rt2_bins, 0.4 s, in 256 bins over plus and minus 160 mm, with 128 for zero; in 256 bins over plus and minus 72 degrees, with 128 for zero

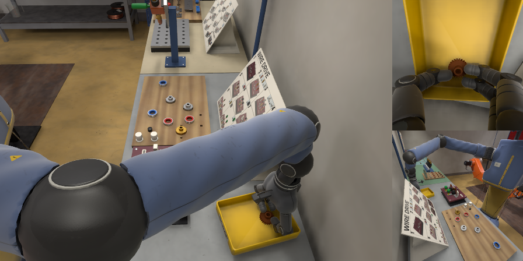R 912 -437 2, 0 0 -100, 2 100 0, 20, tips 0 -22 158, 15 22 159, -15 19 160. Base. Camera 590 -725 730, 21 67 -71, 96 -29 1

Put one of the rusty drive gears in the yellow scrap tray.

0 126 129 168 128 128 128 231 128 131 127 128 126 127 128 126 127 128 128 128
